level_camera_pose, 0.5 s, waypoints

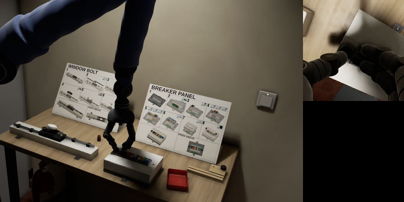R -71 727 1170, 0 100 1, 100 0 3, 20, tips 0 -21 176, 15 21 179, -15 22 178. Base. Camera 829, 4 40 92, 100 -9 0
R482682543500600501600500503020t500500500i500500500m500500500 B500500500

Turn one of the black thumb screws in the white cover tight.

R481683539500600501560501420023t500497502
